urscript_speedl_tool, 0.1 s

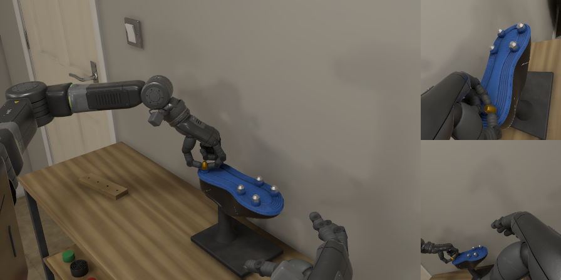R 82 429 561, -44 22 87, 84 -25 48, 96, tips 15 -12 123, 21 106 124, 4 106 125, -13 107 122, -28 104 102. L -44 580 1065, 0 100 -1, -99 0 15, 4, tips 18 -33 105, 18 -61 107, 6 -43 73, -10 -40 65, -21 -39 59. Base. Camera 785, -2 43 90, 100 6 0

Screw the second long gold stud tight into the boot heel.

speedl(in_tool([0.000, 0.000, 0.000, 0.00, 0.00, 0.00]), a=5) # right
rq_move(0) # right
set_thumb([0.000, 0.000, 0.000]) # right
set_index([0.000, 0.000, 0.000]) # right
set_middle([0.000, 0.000, 0.000]) # right
set_ring([0.000, 0.000, 0.000]) # right
set_little([0.000, 0.000, 0.000]) # right
speedl(in_tool([0.001, 0.005, 0.002, -0.02, 0.08, 1.25]), a=5) # left
rq_move(255) # left
set_thumb([0.000, 0.000, 0.000]) # left
set_index([0.000, 0.000, 0.000]) # left
set_middle([0.000, 0.000, -0.011]) # left
set_ring([0.000, 0.000, -0.016]) # left
set_little([0.000, 0.000, 0.000]) # left
set_base([0.000, 0.000, 0.00])
